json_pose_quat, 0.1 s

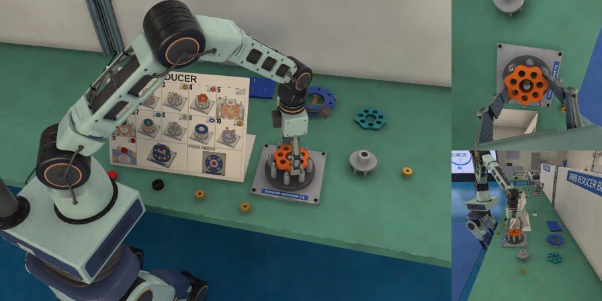R 443 -345 84, 0 0 -100, -82 -58 0, 96. Base. Camera -341 -643 1024, 57 37 -74, 47 -88 -8
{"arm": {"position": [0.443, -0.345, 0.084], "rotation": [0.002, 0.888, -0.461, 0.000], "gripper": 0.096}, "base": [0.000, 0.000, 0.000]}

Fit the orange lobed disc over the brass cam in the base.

{"arm": {"position": [0.442, -0.344, 0.083], "gripper": 0.087}}
